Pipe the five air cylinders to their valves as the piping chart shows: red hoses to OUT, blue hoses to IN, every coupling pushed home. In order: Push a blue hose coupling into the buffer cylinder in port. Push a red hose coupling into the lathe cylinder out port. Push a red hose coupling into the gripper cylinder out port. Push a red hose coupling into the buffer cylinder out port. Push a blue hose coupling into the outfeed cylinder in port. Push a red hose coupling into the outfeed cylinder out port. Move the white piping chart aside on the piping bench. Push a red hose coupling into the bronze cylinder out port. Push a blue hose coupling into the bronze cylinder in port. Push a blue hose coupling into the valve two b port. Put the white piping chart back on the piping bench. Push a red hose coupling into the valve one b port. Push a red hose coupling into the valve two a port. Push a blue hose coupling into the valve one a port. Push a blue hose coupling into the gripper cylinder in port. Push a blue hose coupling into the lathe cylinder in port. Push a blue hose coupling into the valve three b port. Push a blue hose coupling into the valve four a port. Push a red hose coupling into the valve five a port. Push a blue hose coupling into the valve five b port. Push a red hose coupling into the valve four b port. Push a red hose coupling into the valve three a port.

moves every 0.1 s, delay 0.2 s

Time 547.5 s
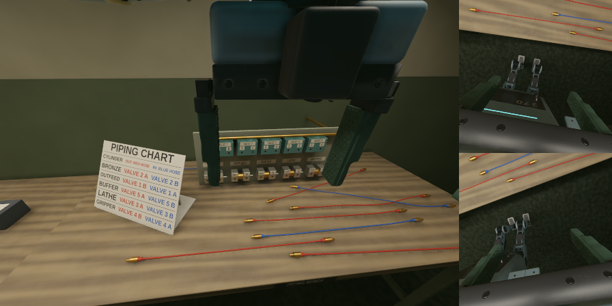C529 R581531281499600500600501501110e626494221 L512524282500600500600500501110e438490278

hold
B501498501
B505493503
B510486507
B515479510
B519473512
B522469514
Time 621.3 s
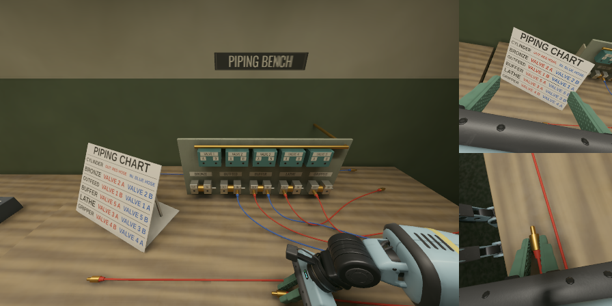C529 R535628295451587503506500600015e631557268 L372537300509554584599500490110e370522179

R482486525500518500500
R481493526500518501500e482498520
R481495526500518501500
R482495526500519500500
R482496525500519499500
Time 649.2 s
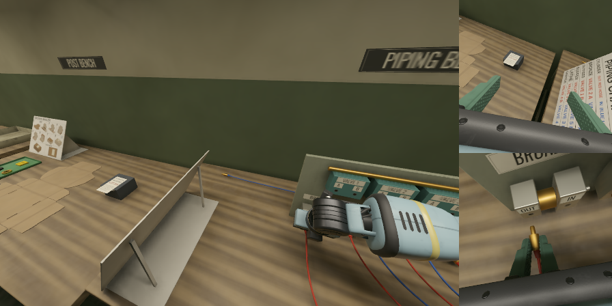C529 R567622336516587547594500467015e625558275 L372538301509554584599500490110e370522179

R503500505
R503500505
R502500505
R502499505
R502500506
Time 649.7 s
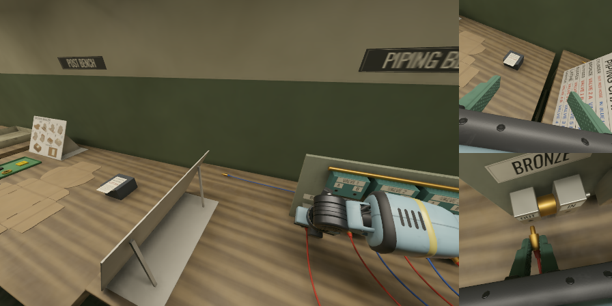C529 R569622339516587547594500467015e626558275 L372538301509554584599500490110e370522179

R502500506
R501500505
R501500505
R502500506
R503500507
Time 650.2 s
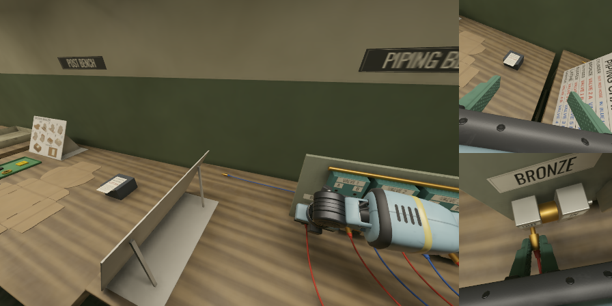C529 R570622342516587547594500467015e625558276 L372538301509554584599500490110e370522179

R503500509
R503500508
R503500510
R504500512
R505500513
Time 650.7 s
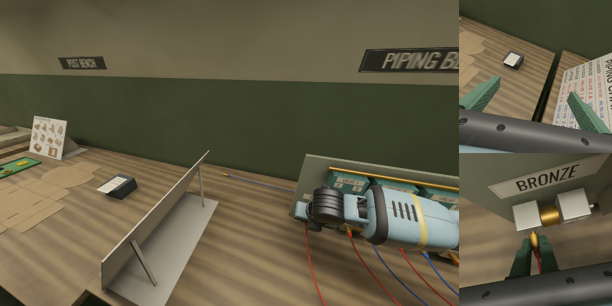C529 R570622344516588546595500467015e625558277 L372538301509554584599500490110e370522180

R505500513
R504500510
R503500509
R503500508
hold
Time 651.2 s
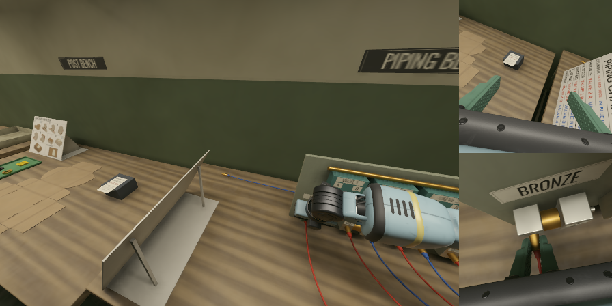C529 R571622345516588545595500468015e625558277 L372538301509554584599500490110e370522180

hold
R502500505
R501500502502500500519
R500500501
hold
hold
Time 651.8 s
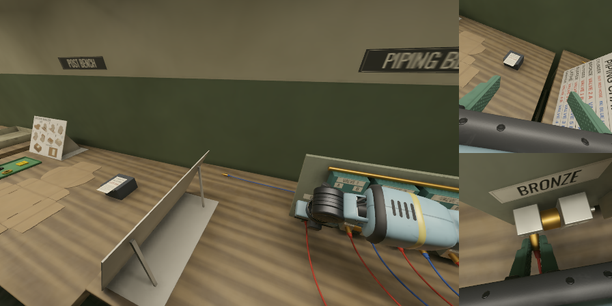C529 R571622344516587546595500468023e625558276 L372538301509554584599500490110e370522179

hold
R500500499
R500498499e500495501
R498490495
R496479489
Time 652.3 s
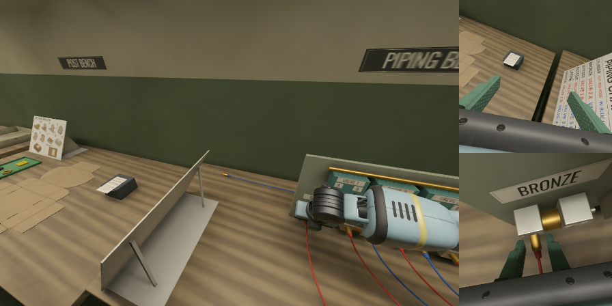C529 R571622344516587547595500468034e625558276 L372538301509554584599500490110e370522179

R494467483501500499500
R493457478
R492453477501500500500e504480495
R492453477502500499500e503478496
R492453478503500499500e503479496
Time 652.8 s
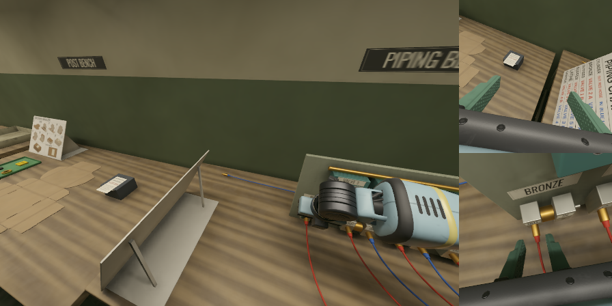C529 R568605336516586548595500468034e628550273 L372537301509554584599500490110e370522179

R492453478502500499500e501481498
R492452477502501499500e498479500
R492453477502500499500e497478500
R492455479502500499500e496476500
R493459481502500499500
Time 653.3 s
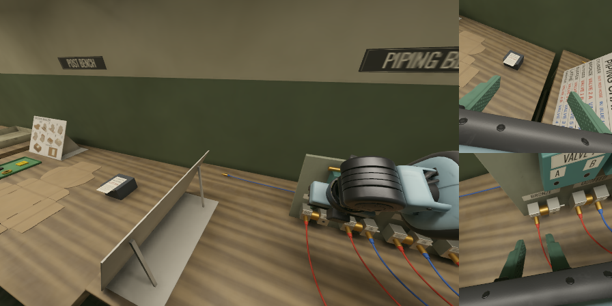C529 R564580323518583552595501467034e628539272 L372538301509554584599500490110e370522179

R495467485
R496477489501500499500
R498488494
R499496499
hold
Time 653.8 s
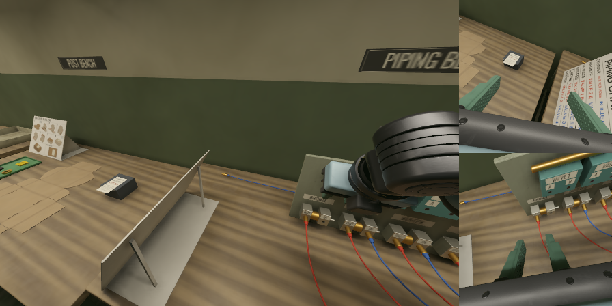C529 R561562315519581555595500468034e626531272 L372538301509554584599500490110e370522179

R500500500
hold
B501503503
B502507509
B504512516
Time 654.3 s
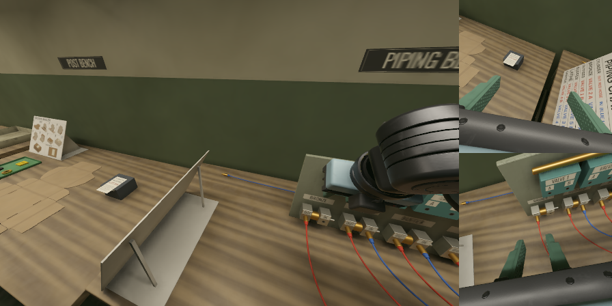C529 R561562315519581555595500468034e625531273 L372537301508554584599500490110e369522179

B505518522
B506523527
B507526532
B508529536
B509533540
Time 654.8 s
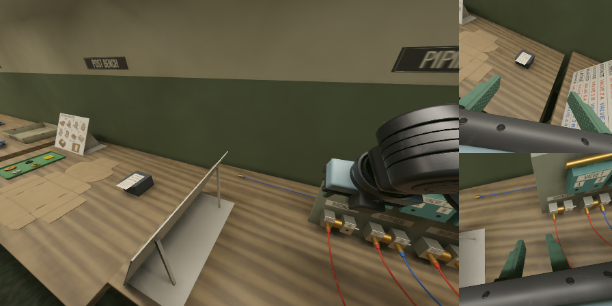C529 R561562315519581555595500468034e626531272 L372538301508554584599500490110e370522179

B509535543
B510536544
B510537545
B509537545
B509535544
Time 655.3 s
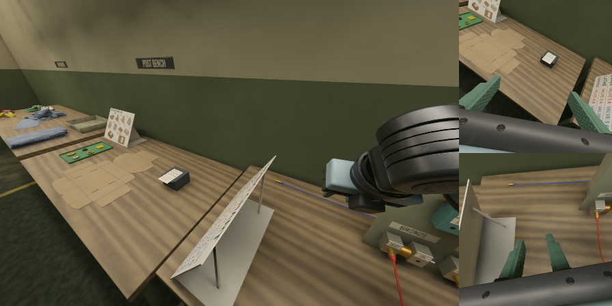C529 R561562315519581555595500468034e626531272 L372538301509554584599500490110e370522179

B509533542
B509531539
B508529535
B507525530
B505520525
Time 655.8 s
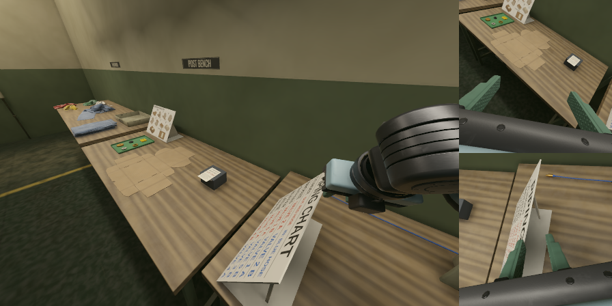C529 R561562315519581555595500468034e626531272 L372538301509554584599500490110e370522179

B504516520
B503511514
B502506507
hold
hold
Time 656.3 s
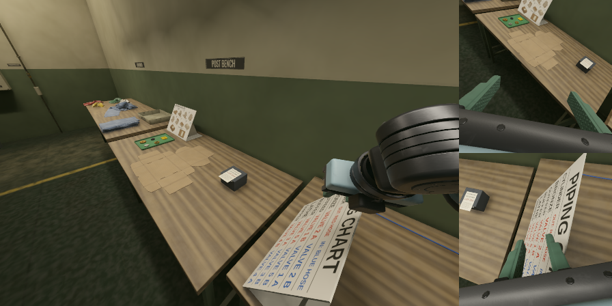C529 R561562315519581555595500467034e626531272 L372538301509554584599500490110e370522179

hold
hold
hold
R508497507500500500516
R519494514500499500500
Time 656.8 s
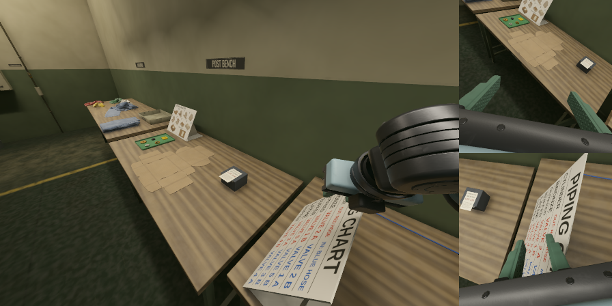C529 R561562315519581555595500468034e626531272 L372538301509554584599500490110e370522179

R530491521500498500500
R538489526500498500500
R541488530500497500500
R541488530500497500500
R541490530501498500500
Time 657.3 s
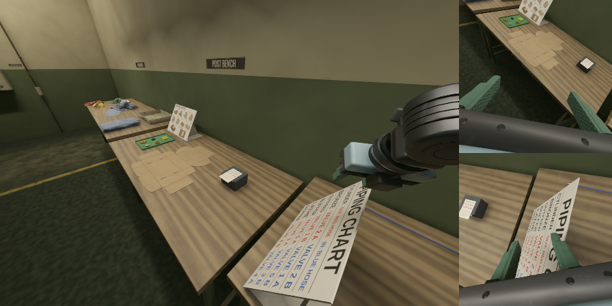C529 R577557327517582555596500471050e634535263 L372538301509554584599500490110e370522179

R541491530501498500500e507502488
R541493530500497500500e504501492
R541494530e503502495
R541496531501498499500
R541497531501497499500
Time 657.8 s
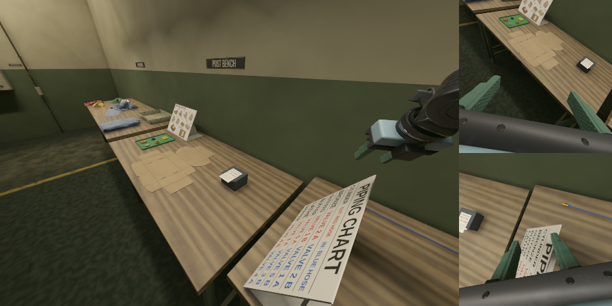C529 R600552343514582556597500475050e637537257 L372538301509554584599500490110e370522179

R541498531
R541499531501498500500
R541502531501497500500
R541506531500497500500
R538512530500497500500e491499514
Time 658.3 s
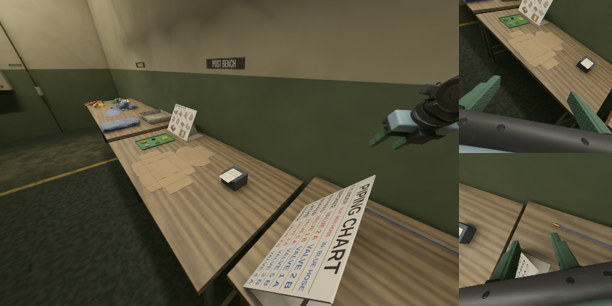C529 R623552360511582557598500480050e636538261 L372538301509554584599500490110e370522179

R536520528501497500500
R531529524501497500500
R525538520500497500500
R517545514501497499500
R510549509501497499500
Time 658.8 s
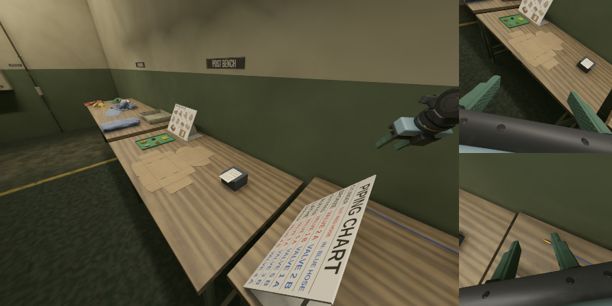C529 R642564374508582557599500486050e631541269 L372538301509554584599500490110e370522179

R505551504500498500500
R501552502500498500500e502517497
R500552500500497500500
R499552500
R500553500500498500500
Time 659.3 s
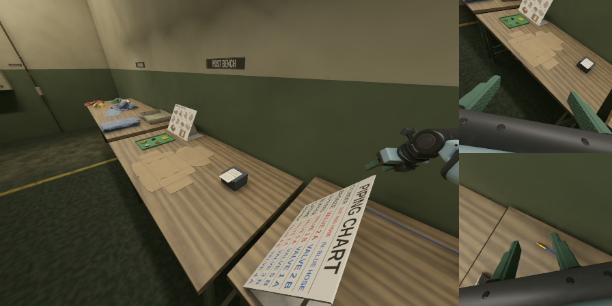C529 R645592377505582558600500491050e632552268 L372538301509554584599500490110e370522179

R499551500501498500500
R499548499500498500500
R500544499
R500535500e494512504
R500526500
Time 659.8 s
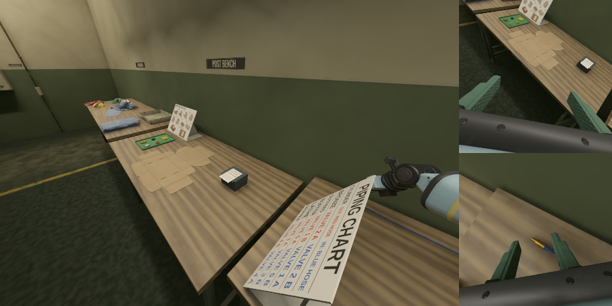C529 R645620377503582558600500495050e629563270 L372538301509554584599500490110e370522179

R501513500
hold
hold
hold
R500508500500500500496
R500516500
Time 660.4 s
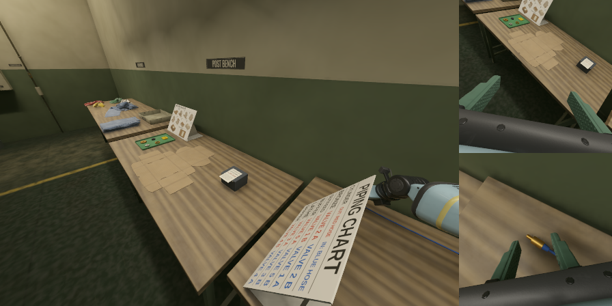C529 R645626377503582558600500495050e628565271 L372538301509554584599500490110e370522179

R500519501
R500515501501500500500
R499510500
R501505499
hold
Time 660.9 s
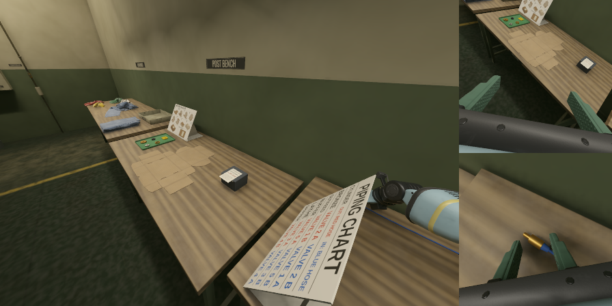C529 R644634377503581558600500495046e626569272 L372538301509554584599500490110e370522179

R500500500
R499500500500500500460
R500500500500500500460
R500500500500500500463
hold
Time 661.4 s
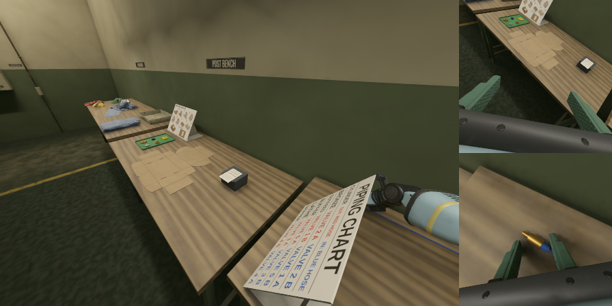C529 R644635377503581558600500495031e626570272 L372538301509554584599500490110e370522179

hold
hold
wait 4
R501501500
hold
hold
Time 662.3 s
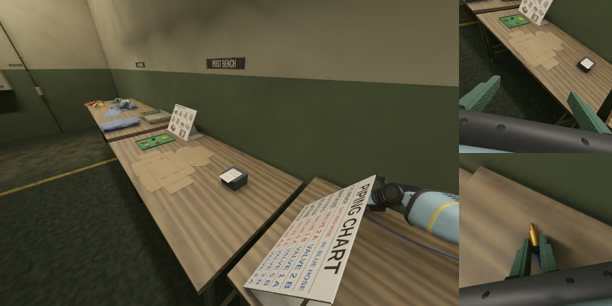C529 R644635377503581559600500495015e626570272 L372538301509554584599500490110e370522179

hold
R501490500
R501477500
R500461501501500500500
R499452499503501500500e515477488
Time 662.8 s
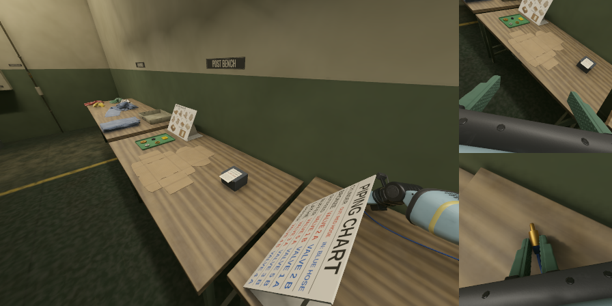C529 R645630377503581558600500495015e627567271 L372538301509554584599500490110e370522179

R499447498505502500500e517476483
R500447497508503500500e517480480
R500447497510504499500e515483478
R500445496511504499500
R499447495511504499500
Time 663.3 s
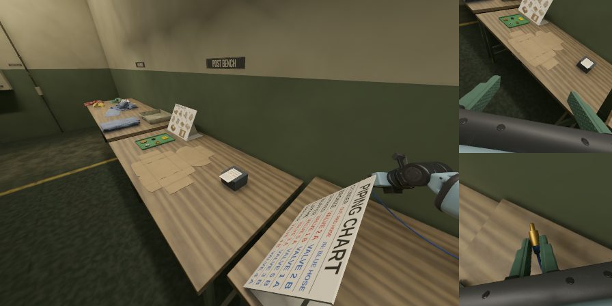C529 R645602376507574567599500490015e636556261 L372537301509554584599500490110e370522179

R500447495511505499500
R500446495512505498500
R500446495513505497500
R500446494513505497500
R500445494513504498500
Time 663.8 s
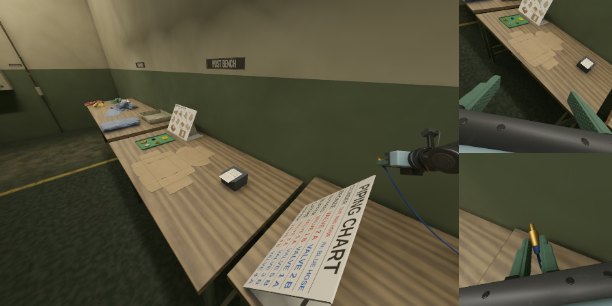C529 R645573373516557581598500481015e641551251 L372538301509554584599500490110e370522179

R500446493512504497500e504491489
R501447492512505496500e503491491
R500446492513505496500e502493493
R500446491513505497500
R501447491513504496500
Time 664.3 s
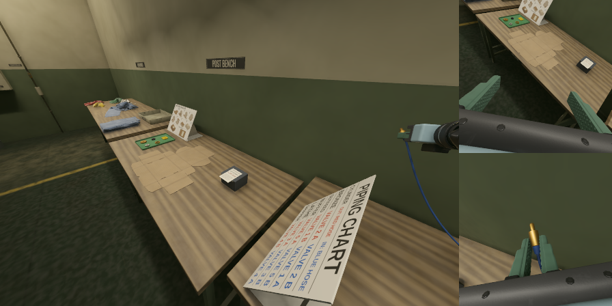C529 R645543368526535590596500472015e643547246 L372538301509554584599500490110e370522179

R501446490513504496500
R500446489513504495500
R500446489513505495500
R500446489513505495500
R499446488513504495500e499490503
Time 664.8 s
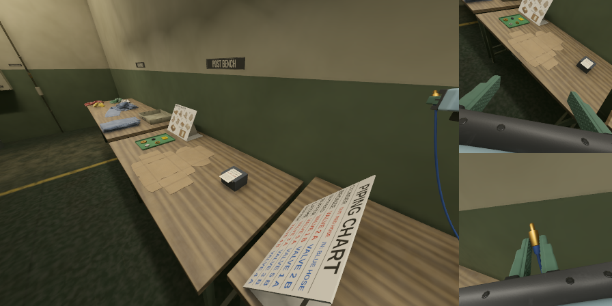C529 R645513362536510593593500464015e643544245 L372538301509554584599500490110e370522180

R500447487513504495500
R500446486513504494500
R500446486512504494500
R500447487512504494500
R500450487512504494500
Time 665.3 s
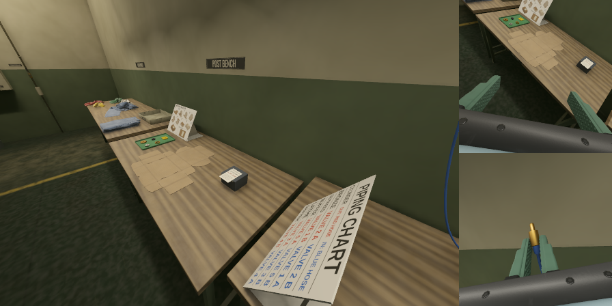C529 R645483355542484589590500457015e642539248 L372538301509554584599500490110e370522179

R500455488511503495500
R499463490509503496500e496492507
R500474493506502496500e497493504
R499486496503501498500e499497502
Re500500501
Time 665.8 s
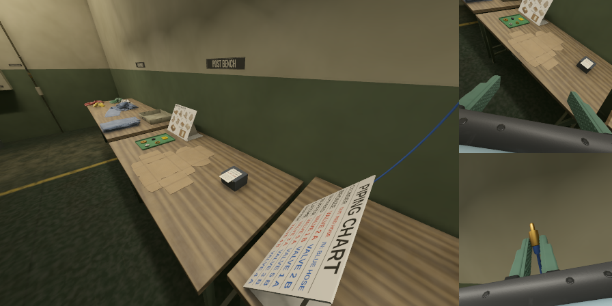C529 R645462349545464582588500452015e639536252 L372538301509554584599500490110e370522180

hold
hold
R501500500
hold
hold
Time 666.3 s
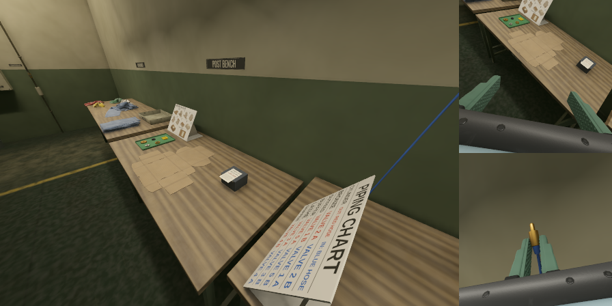C529 R645461349545464582588500452015e639536253 L372538301509554584599500490110e370522180

hold
hold
hold
hold
hold
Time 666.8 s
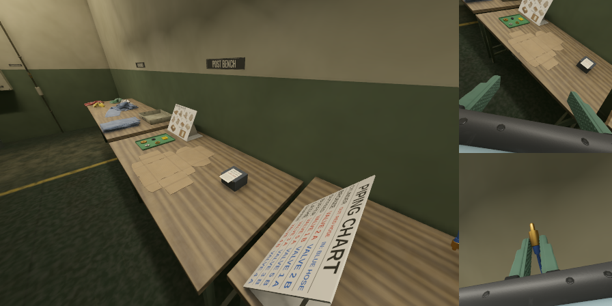C529 R645461349545464582588500452015e639535253 L372538301509554584599500490110e370522180

hold
hold
hold
hold
hold
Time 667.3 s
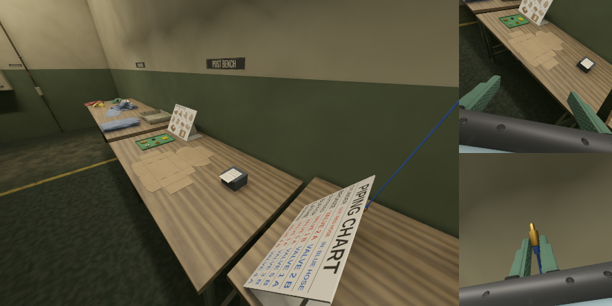C529 R645461349545464582588500452015e639535253 L372538301509554584599500490110e370522180

hold
hold
hold
hold
hold
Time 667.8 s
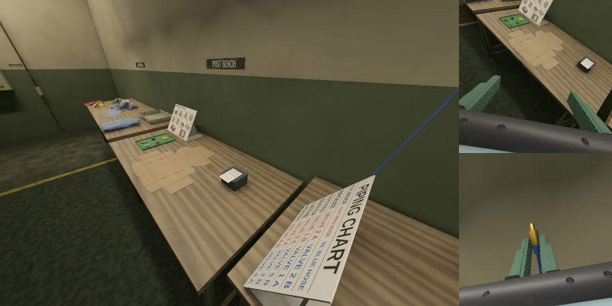C529 R645461349545464582588500452015e639535253 L372538301509554584599500490110e370522180

hold
hold
hold
hold
hold
